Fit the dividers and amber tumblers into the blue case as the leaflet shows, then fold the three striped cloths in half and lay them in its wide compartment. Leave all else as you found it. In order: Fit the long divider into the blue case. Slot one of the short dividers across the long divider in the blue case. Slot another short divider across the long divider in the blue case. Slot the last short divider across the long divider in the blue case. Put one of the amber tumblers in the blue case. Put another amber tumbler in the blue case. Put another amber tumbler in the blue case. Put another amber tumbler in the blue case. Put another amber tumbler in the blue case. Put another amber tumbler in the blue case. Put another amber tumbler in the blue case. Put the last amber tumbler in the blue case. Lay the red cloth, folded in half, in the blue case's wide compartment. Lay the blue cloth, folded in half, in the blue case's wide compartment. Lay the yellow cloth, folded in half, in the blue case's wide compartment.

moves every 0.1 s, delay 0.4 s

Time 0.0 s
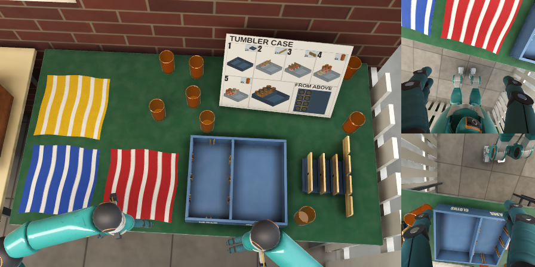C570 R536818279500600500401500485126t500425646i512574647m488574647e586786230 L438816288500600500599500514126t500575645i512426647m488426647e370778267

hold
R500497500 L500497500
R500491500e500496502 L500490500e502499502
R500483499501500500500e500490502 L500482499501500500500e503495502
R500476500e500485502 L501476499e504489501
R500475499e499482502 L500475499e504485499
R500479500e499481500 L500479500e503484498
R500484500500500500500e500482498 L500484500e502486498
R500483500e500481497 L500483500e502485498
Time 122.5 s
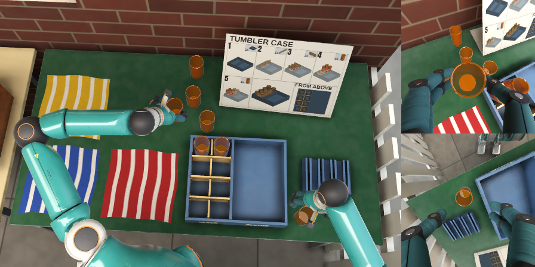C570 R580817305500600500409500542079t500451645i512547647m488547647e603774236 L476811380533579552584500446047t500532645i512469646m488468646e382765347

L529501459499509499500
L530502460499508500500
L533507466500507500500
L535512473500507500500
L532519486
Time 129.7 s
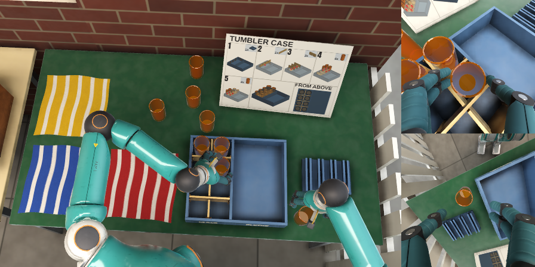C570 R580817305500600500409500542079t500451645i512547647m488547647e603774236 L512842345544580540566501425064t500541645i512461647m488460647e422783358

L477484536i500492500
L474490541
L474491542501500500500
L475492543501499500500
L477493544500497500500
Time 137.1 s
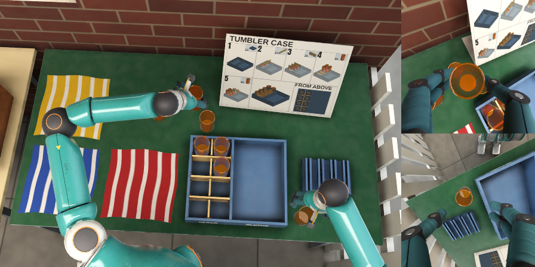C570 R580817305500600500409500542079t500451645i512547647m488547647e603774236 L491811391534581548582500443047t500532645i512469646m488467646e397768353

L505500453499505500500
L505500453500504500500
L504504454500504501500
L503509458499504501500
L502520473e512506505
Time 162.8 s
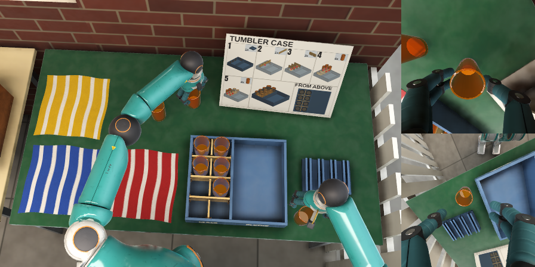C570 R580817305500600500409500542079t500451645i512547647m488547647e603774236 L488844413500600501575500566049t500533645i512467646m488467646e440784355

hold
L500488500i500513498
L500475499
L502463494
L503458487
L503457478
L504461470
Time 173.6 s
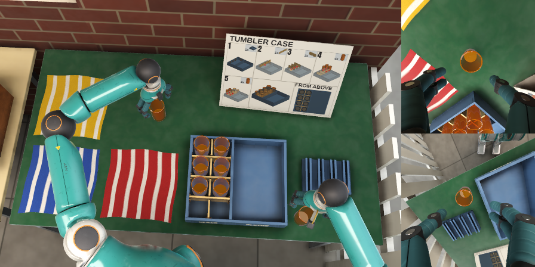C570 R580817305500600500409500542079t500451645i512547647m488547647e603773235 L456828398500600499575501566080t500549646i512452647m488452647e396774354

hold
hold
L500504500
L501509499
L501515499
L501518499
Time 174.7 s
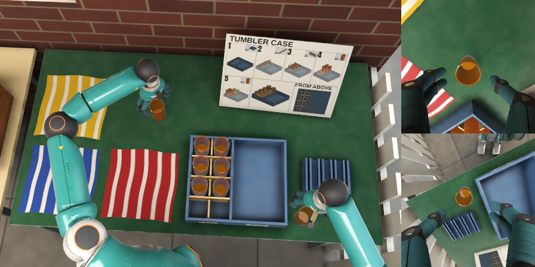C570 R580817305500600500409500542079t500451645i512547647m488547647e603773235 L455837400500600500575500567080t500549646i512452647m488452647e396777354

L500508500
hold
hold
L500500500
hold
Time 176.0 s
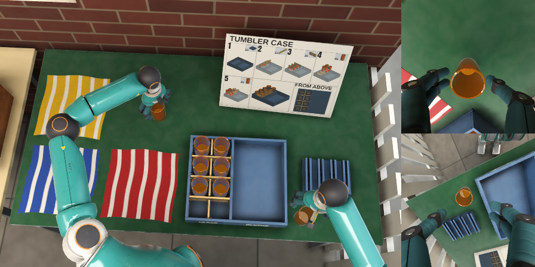C570 R580817305500600500409500542079t500451645i512547647m488547647e603773235 L455844400500600501575500567060t500538646i512462647m488461647e396781354

Lt500484495i500512497m500511497
Lt500486497
Lt500484496i500514497m500514497
hold
hold
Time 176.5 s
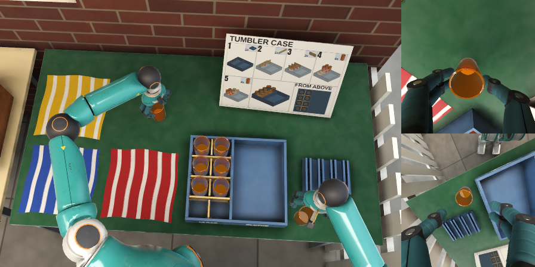C570 R580817305500600500409500542079t500451645i512547647m488547647e603773235 L455844400500600501575500567048t500532645i512468646m488468647e396781354

L500488500
L501476499
L504465494
L508461486
L514464475
L518470468e500484498
L519472465499500500500
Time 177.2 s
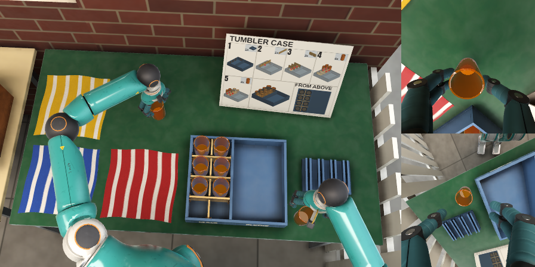C570 R580817305500600500409500542079t500451645i512547647m488547647e603773235 L456835399500600501575500567046t500532645i512468646m488468646e396777354

L519473464
L521476463
L522480462
L524487460
L525494459
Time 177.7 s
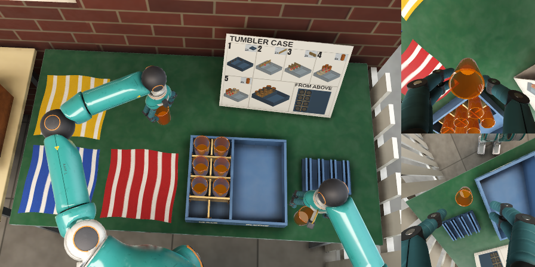C570 R580817305500600500409500542079t500451645i512547647m488547647e603774236 L464820384500600501575500567046t500532645i512468646m488468646e396769353

L526496459
L526497459e522495503
L526497459e525493502
L526497459e527495502
L526496458e530495501
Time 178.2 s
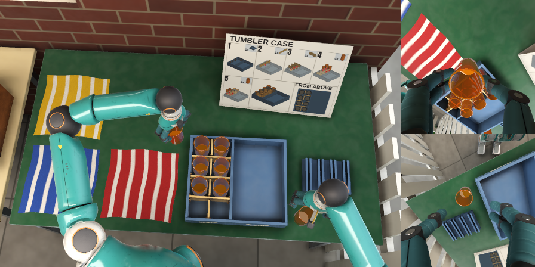C570 R580817305500600500409500542079t500451645i512547647m488547647e603774236 L477812362499600501575500566046t500532645i512468646m488468646e405766355

L526498459e532496500
L527497460499500499500e534493497
L527499459
L527499459
L526501459
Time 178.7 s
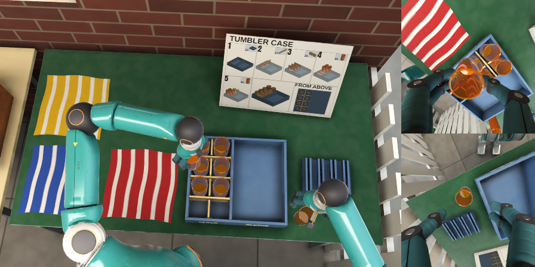C570 R580817305500600500409500542079t500451645i512547647m488547647e603774236 L491811340499600501575500566046t500532645i512468646m488468646e421763356

L526502461
L524508464
L515520477
L505529491
L500527499
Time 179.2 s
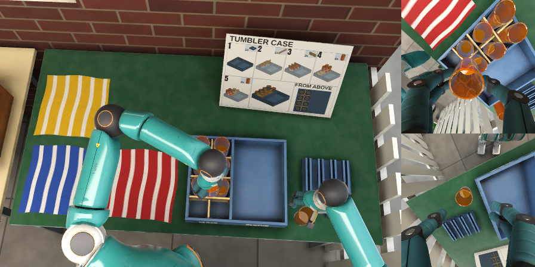C570 R580817305500600500409500542079t500451645i512547647m488547647e603773236 L506811317500600500575500566046t500532645i512468646m488468646e442760352

L499519501
L499510501
hold
hold
hold
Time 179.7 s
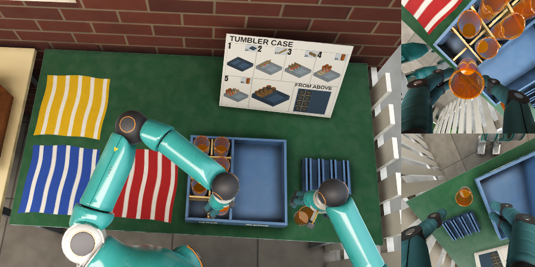C570 R580817305500600500409500542079t500451645i512547647m488547647e603773236 L511822309500600500575500567046t500532645i512468646m488468646e449766351

L500501500
L500502500
L500502501
L499502501
L499504500
L500505500
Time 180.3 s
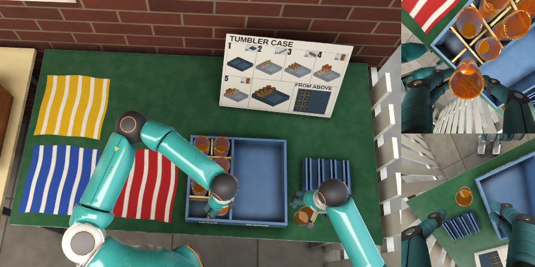C570 R580817305500600500409500542079t500451645i512547647m488547647e603773235 L511824310500600500575500567046t500532645i512468646m488468646e449767351

L500505500
L500505500
L500505500
L500506500
L500506500
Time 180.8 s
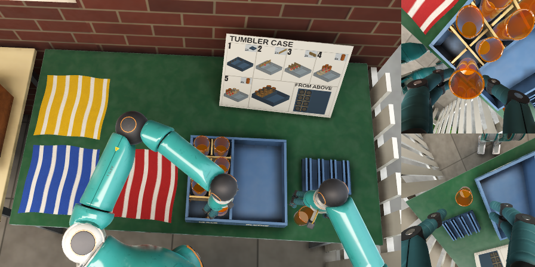C570 R580817305500600500409500542079t500451645i512547647m488547647e603773235 L511826310500600500575500567046t500532645i512468646m488468646e449769351

L500505500
L500505500
L500505500
L500505499
L500505499
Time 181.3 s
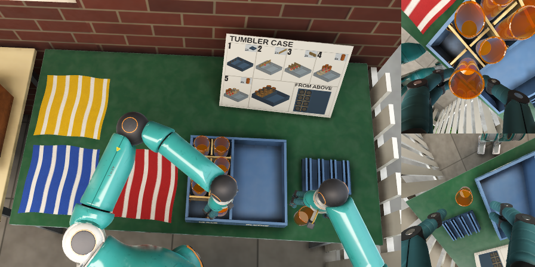C570 R580817305500600500409500542079t500451645i512547647m488547647e603773235 L511830310500600500575500567046t500532645i512468646m488468646e449770351

L500505500
L500505500
L500506500
L499506500
L499505500
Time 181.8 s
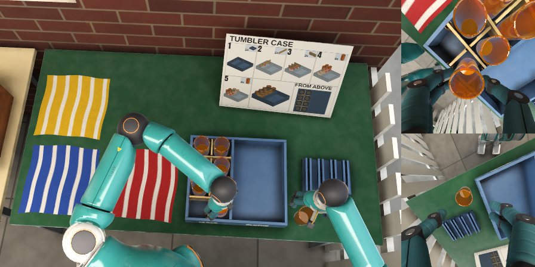C570 R580817305500600500409500542079t500451645i512547647m488547647e603773235 L511833310500600500575500567046t500532645i512468646m488468646e449772352

L500505500
L500505500
L500505500
L500505500
L500505500
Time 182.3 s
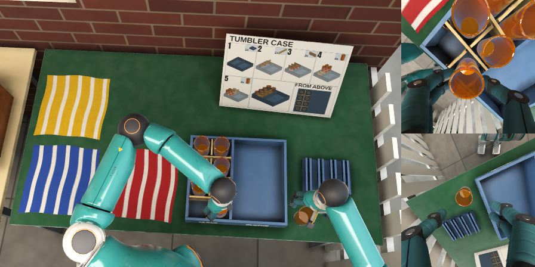C570 R580817305500600500409500542079t500451645i512547647m488547647e603773235 L511836310500600500575500567046t500532645i512468646m488468646e449774352

L500505500
L500506500
L500506500
L500505500
L500504500
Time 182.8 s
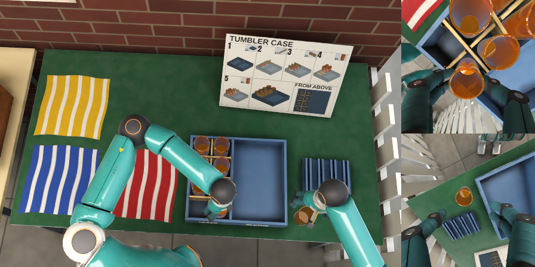C570 R580817305500600500409500542079t500451645i512547647m488547647e603773235 L511839310500600500575500567046t500532645i512468646m488468646e449776352

L500503500
L500503500
L500503500
L500499500
hold
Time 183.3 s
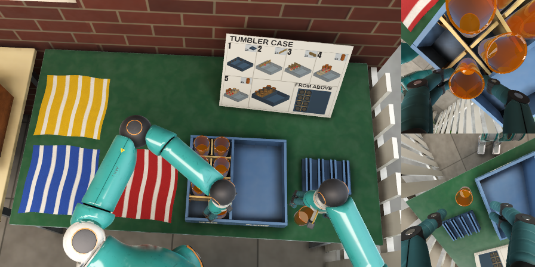C570 R580817305500600500409500542079t500451645i512547647m488547647e603773235 L511842310500600500575500567046t500532645i512468646m488468646e449778352

hold
hold
hold
hold
L500500500t500487497i500511498m500510498
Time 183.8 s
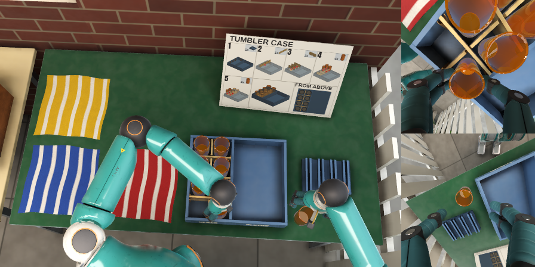C570 R580817305500600500409500542079t500451645i512547647m488547647e603773235 L511842310500600500575500567046t500532645i512469646m488469646e450778352

Lt500495499i500504499m500504499
Lt500501500i500499500m500499500
Lt500502500i500498500m500498500
Lt500503500i500497500m500497500
Lt500504500i500496500m500496500
L499500500t500507500i500494500m500493500
Lm500495500
Lt500504500
Lt500501500
hold
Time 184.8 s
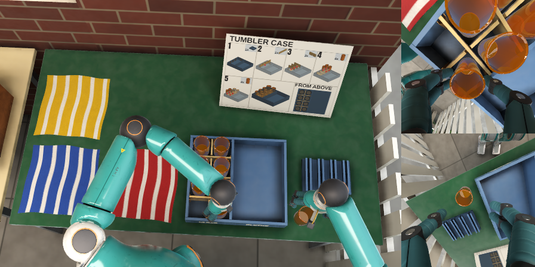C570 R580817305500600500409500542079t500451645i512547647m488547647e603773235 L511842310500600500575500567059t500539645i512463646m488463646e449778352

hold
R500501500500498500500 L500489500
R501503500500496500500 L500476501
R501504499500494500500 L497465504500502500500
R502505499500492500500 L492461509500504500500
R502506500500491500500 L483468519500508500500
R502506500500491500500 L474479529500513501500t500496500i500504500m500504500
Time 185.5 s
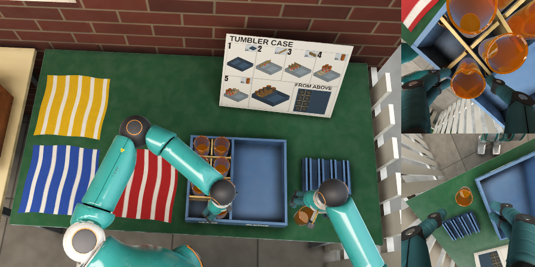C570 R580817305500600500408500540079t500451645i512547647m488547647e603774235 L511839310500600500575500567063t500541645i512461646m488461646e449775352

R501506500500491500500 L470484534500515501500t500495500i500505500m500505500
R501506499500492500500 L469485535500515500500t500495500
R502506499500492500500 L469488535500515500500t500499500i500500501m500501500
R502506499500492500500 L469491536500515501500t500495499i500504500m500504500
R502506499500491500500 L470495536500515501500t500498500i500502500m500502500
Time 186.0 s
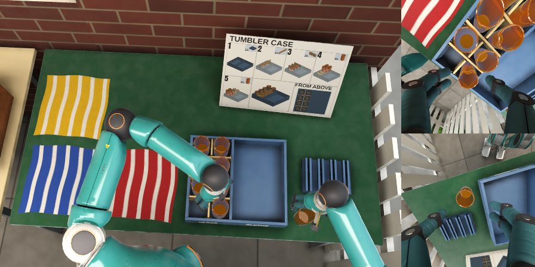C570 R581820305500600500403500525079t500451645i512547647m488547647e603775235 L502823320500600500584500554060t500539645i512462646m488462646e434768355

R502506500500491500500 L470496537500515500500t500495500i500504500m500504500
R501505500500492500500 L469497538501515500500t500500501i500500501m500500501
R501505499500492500500 L469496538501516500500e465499494
R502506499500491500500 L470496537500516501500m500499500e469498493
R502506499500491500500 L470497536500515501500e472498492
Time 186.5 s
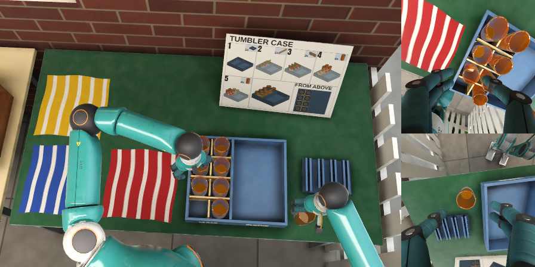C570 R582824304500600500400500509079t500451645i512547647m488547647e603777234 L485817339500600500596500528050t500534645i512467646m488467646e410768356

R502505500500492500500 L473497534501514500500
R501506500500494500500 L477498529501512500500
R501504500500496500500 L483498522500509500500i500501499
R501502499500497500500 L488498515500506500500
R501501500500498500500 L494499507
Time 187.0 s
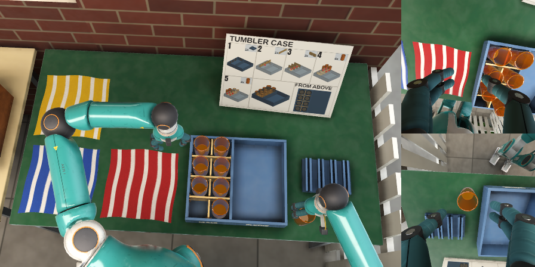C570 R583827304500600500400500493079t500451645i512547647m488547647e604778233 L468815360500600500600500500051t500534646i512466647m488467647e393768352

R500500500 L498500502501501501500
hold
hold
R500505500
R500510500
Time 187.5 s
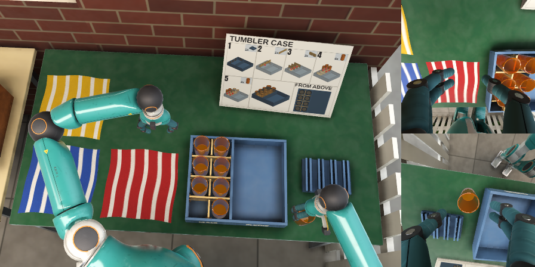C570 R583828304500600500401500486079t500451645i512547647m488547647e604778233 L461814368500600500599500488050t500534646i512467646m488467646e389768351

R499515501
R499518501
R500520501
R500520500
R500518500
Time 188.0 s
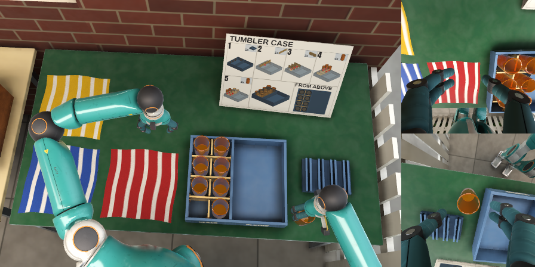C570 R583831304500600500401500486079t500451645i512547647m488547647e604780233 L461815368499600500599501487050t500534646i512467646m488467646e389768351

R500515500
R500511500
R500508500
R500504500
hold
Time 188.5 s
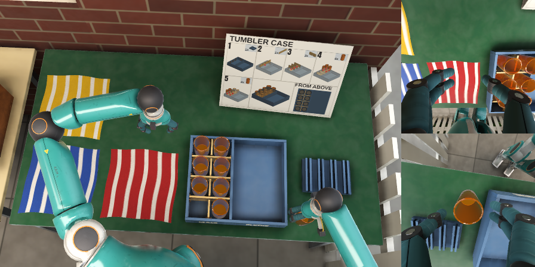C570 R583842304500600500401500486079t500451645i512547647m488547647e604784233 L461815368499600500599501487050t500534646i512467646m488467646e389768351

R500500500
hold
Rt500505500i500496500m500496500
Rt500513500i500488500m500488500
Ri500488500
Rt500511500i500488500m500488500
Rt500507500
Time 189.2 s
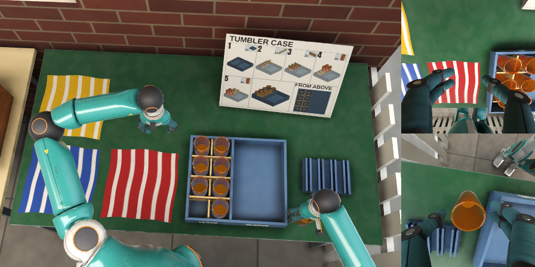C570 R583845304500600500401500486078t500452645i512547647m488547647e604785233 L461815368499600500599501487050t500534646i512467646m488467646e389768351

Rt500504499m500496499
Rt500501500i500497500m500497500
Rt500502500i500499500
Rt500508499i500494499m500494499
Rt500515497i500490498m500489498
